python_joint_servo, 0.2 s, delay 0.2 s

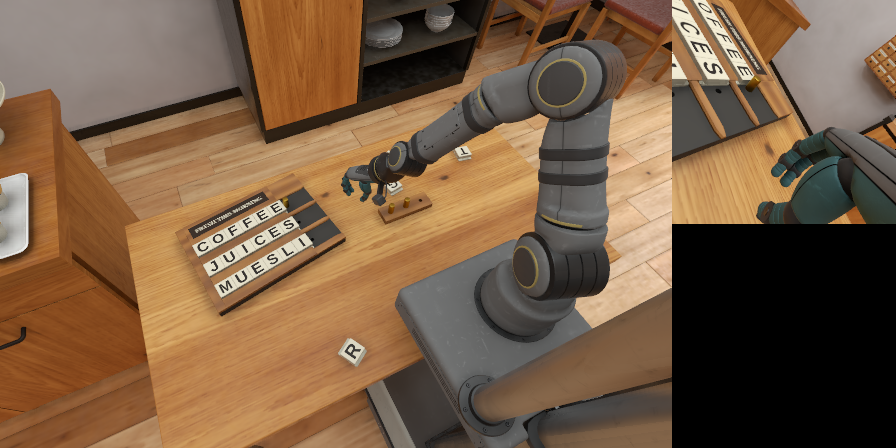R joints 19 30 34 127 25 -9 -47, 459 132 68, 1 0 -100, 89 46 0, 25, tips 13 21 104, 20 58 105, 6 58 105. Torso joints 594. Base. Camera -30 415 794, 50 -23 -84, -42 -91 0
arm.servo_j([0.331, 0.530, 0.591, 2.212, 0.435, -0.162, -0.824])
arm.gripper.move(0.025)
arm.move_thumb(0.013, 0.021, 0.104)
arm.move_index(0.020, 0.058, 0.105)
arm.move_middle(0.006, 0.058, 0.105)
torso.move(0.594)
base.move(0.000, 0.000, 0.000)

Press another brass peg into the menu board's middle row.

arm.servo_j([1.179, 0.701, 1.038, 2.317, -0.084, 0.108, -1.052])
arm.move_thumb(0.013, 0.020, 0.104)
arm.move_middle(0.006, 0.059, 0.105)
